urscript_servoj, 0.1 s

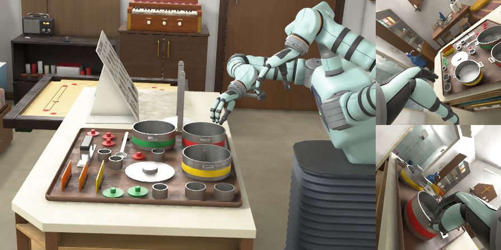R joints 109 33 -69 110 59 -70 85, 520 162 79, 27 32 -91, 60 68 42, 18, tips 13 24 105, 20 55 105, 5 55 105. L joints 87 137 -28 116 144 -109 84, 386 430 267, 0 0 -100, -87 -50 0, 81, tips 13 10 103, 18 -89 104, 3 -90 105. Torso joints 83. Base. Camera 553 1854 640, 4 -94 -33, -100 -6 5
servoj([1.9102, 0.5806, -1.2006, 1.9278, 1.0240, -1.2134, 1.4847]) # right
rq_move(198) # right
set_thumb([0.013, 0.024, 0.105]) # right
set_index([0.020, 0.055, 0.105]) # right
set_middle([0.005, 0.055, 0.105]) # right
servoj([1.5207, 2.3982, -0.4935, 2.0322, 2.5202, -1.9088, 1.4651]) # left
rq_move(0) # left
set_thumb([0.013, 0.010, 0.103]) # left
set_index([0.018, -0.089, 0.104]) # left
set_middle([0.003, -0.090, 0.105]) # left
set_torso([0.083])
set_base([0.000, 0.000, 0.0000])

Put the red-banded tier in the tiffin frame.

servoj([1.8676, 0.5689, -1.2145, 1.9334, 0.9623, -1.2080, 1.4942]) # right
rq_move(210) # right
set_thumb([0.013, 0.028, 0.105]) # right
set_index([0.020, 0.052, 0.105]) # right
set_middle([0.005, 0.052, 0.105]) # right
